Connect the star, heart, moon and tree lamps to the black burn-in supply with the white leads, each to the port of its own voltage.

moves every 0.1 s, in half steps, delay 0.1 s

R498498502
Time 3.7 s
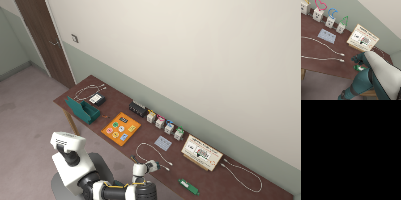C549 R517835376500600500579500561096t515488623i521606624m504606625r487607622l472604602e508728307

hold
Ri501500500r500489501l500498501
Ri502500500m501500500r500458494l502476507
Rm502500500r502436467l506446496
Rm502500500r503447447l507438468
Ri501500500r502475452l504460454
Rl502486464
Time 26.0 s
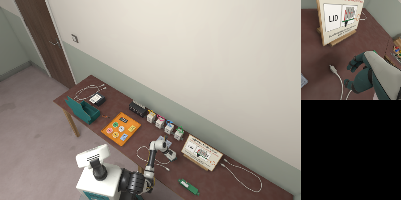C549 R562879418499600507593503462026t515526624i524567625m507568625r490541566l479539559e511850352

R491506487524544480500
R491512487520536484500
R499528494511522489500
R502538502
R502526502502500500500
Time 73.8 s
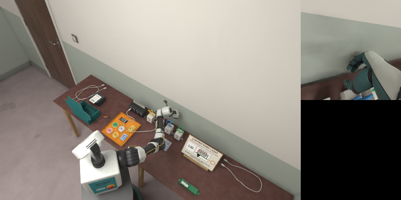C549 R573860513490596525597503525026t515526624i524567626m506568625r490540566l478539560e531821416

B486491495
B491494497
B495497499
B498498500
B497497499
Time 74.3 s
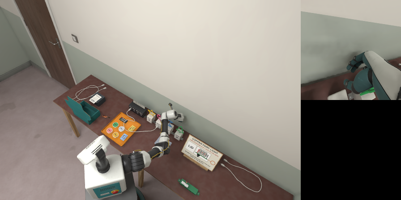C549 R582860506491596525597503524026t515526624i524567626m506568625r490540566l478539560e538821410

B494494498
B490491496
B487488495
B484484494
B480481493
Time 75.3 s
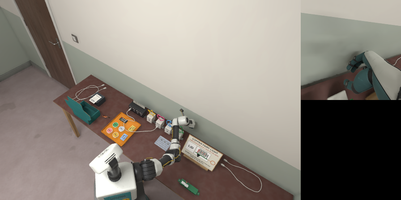C549 R608860488492596526598503520026t515526624i524567626m506568625r490540566l478539560e560821394

B470471489
B468471489
B468471489
B468471488
B469472488
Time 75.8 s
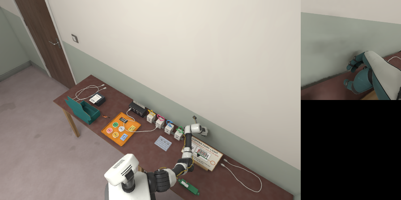C549 R633860469493596526599503516026t515526624i524567626m506568625r490540566l478539560e581821376

B470473489
B471473490
B473474490
B474476491
B477479492
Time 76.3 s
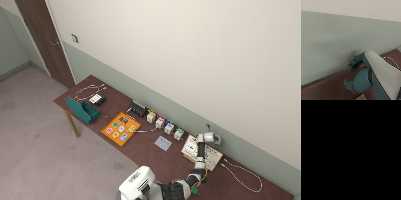C549 R657860449494596526599503512026t515526624i524567626m506568625r490540566l478539560e601821359

B479481493
B482483493
B485486494
B489489496
B492492497
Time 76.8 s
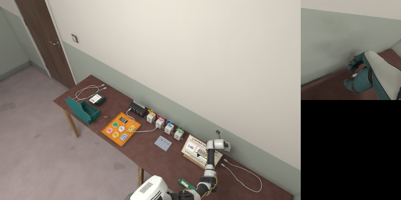C549 R672860435495596526600503509026t515526624i524567626m506568625r490540566l478539560e614821346

B495495498
hold
hold
hold
R498502500
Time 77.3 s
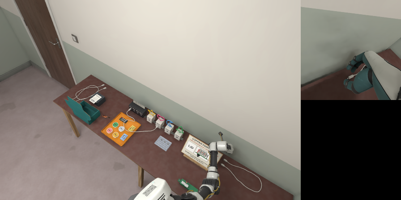C549 R676860432495596526600503508026t515526624i524567626m506568625r490540566l478539560e617821344

R500514498e500514504
R498522496e502526500
R498520496e504526500
hold
hold
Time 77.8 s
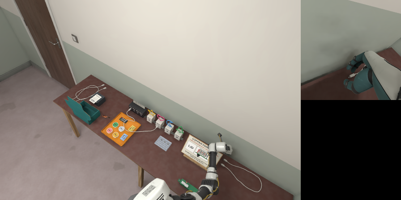C549 R676865432495596526600503508026t515526624i524567625m506568625r490540566l478539560e617826344

hold
R496498498
hold
R500496496500498500500
R509490493500490498500
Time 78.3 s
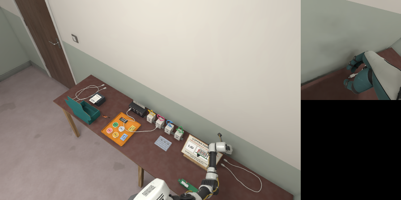C549 R675864432495596526600503508026t515526624i524567626m506568625r490540566l478539560e617826344

R522488486498480496500
R533494471495466493500
R539502458493456491500
R527520451491450491500
R513534449489446491500
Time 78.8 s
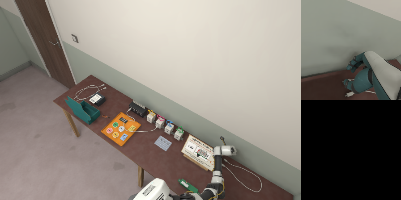C549 R682864428494597522596500528026t515526624i524567625m506568625r490540566l478539560e625822335

R503540450489446491500
R501536452491446489500
R501532452495446485500
R505530452498450484500
R506530460499460486500
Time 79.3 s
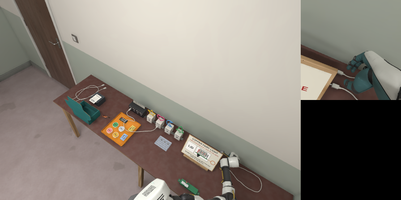C549 R685875413497599510566495575026t515526624i524567625m506568625r490540566l478539560e636813317

R505532472499472490500
R503536486
R498536498500496498500
R494524501
hold
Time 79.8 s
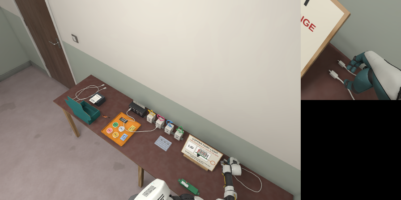C549 R688885407503600509547491588026t515526624i524567625m506568625r490540566l478539560e636815314

hold
hold
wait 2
R496496498
hold
R496494498
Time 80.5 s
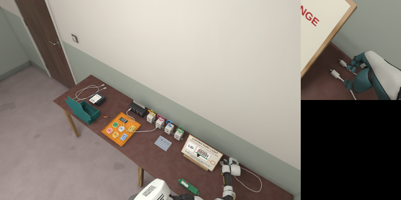C549 R687887407503600509547491588026t515526624i524567625m506568625r490540566l478539560e635816315

hold
hold
R492506503497500506500
R487520509493498511500
R483530512493496511500
